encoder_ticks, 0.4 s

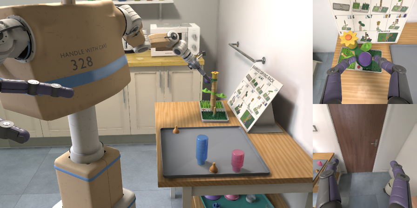R joints 34 133 -63 134 23 14 -172, 366 -416 559, 87 40 -29, 42 -91 1, 126, tips 0 -74 146, 0 74 147. L joints -41 51 67 62 -55 -9 139, 179 814 238, 56 36 -75, 54 -84 0, 43, tips 0 30 146, 0 -29 147. Torso joints 688. Base. Camera 682 -650 713, -46 80 -38, 87 49 -2
2439,3560,1329,3570,2306,2205,92,126,0,-74,146,0,74,147,1581,2632,2807,2753,1422,1949,3624,43,0,30,146,0,-29,147,688,0,0,2048

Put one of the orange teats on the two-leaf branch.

2440,3560,1328,3570,2306,2205,92,126,0,-74,146,0,74,147,1561,2628,2838,2781,1398,1941,3641,46,0,31,146,0,-31,147,688,0,0,2048
